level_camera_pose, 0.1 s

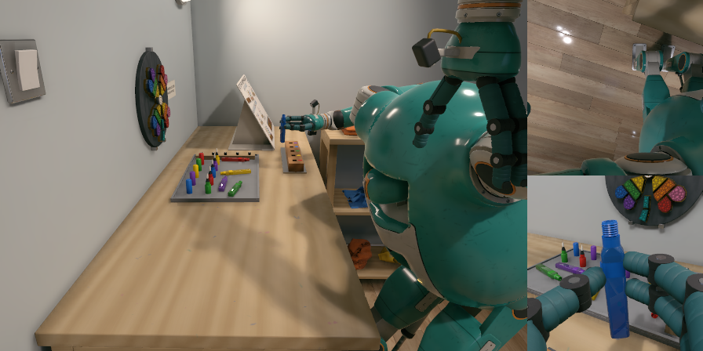R 78 297 1294, -89 -1 -45, -45 -7 89, 12, tips 0 -15 145, 12 13 146, -12 14 146. L 238 132 433, 0 100 0, -25 0 97, 126, tips 0 75 145, 12 -74 147, -12 -74 147. Base. Camera 441, 0 35 94, 100 0 0
R519574573411499455455493589012t500500500i500500500m500500500 L559533358500600500475500597126t500500500i500500500m500500500 B500500500

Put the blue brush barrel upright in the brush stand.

R527572585404500473473496596000t500514493i500487495m500488495
